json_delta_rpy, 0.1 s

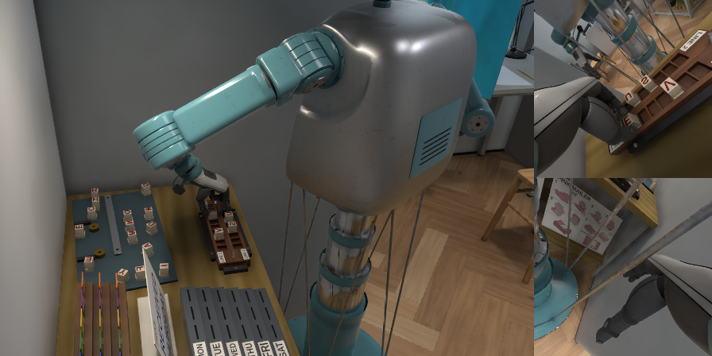R 161 -151 -5, -11 -10 -99, 76 63 -15, 96, tips 15 -12 123, 21 106 124, 4 106 125. L 286 247 48, 10 -6 -99, 45 89 -1, 14, tips 16 -26 124, 16 -65 126, 7 -45 63. Base. Camera -578 987 869, 57 -63 -53, -71 -70 7

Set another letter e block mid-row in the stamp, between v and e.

{"left": {"position": {"x": 0.0, "y": 0.0, "z": 8.9}, "rotation": {"roll": 0.0, "pitch": 0.0, "yaw": 0.4}, "grip": 0.16, "middle": {"middle_x": 0.0, "middle_y": 1.0, "middle_z": 2.4}}}
